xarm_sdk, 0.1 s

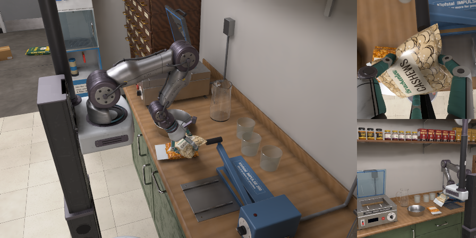R 371 -2 148, 54 -1 -84, -49 -82 -31, 80, tips 0 -49 123, 39 22 123, -40 23 123. Camera 0 -934 939, 28 79 -55, 94 -33 0
arm.set_servo_cartesian([371.2, -1.9, 147.6, -159.8, -26.5, -40.0])
arm.set_gripper_position(569)
arm.move_thumb(0.0, -49.2, 123.1)
arm.move_index(38.8, 22.4, 123.1)
arm.move_middle(-39.8, 23.0, 123.2)

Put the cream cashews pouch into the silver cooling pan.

arm.set_servo_cartesian([370.4, 64.9, 152.0, -158.9, -26.3, -29.9])
arm.set_gripper_position(469)
arm.move_thumb(0.0, -38.2, 123.1)
arm.move_index(26.8, 15.4, 122.1)
arm.move_middle(-26.8, 15.0, 122.2)
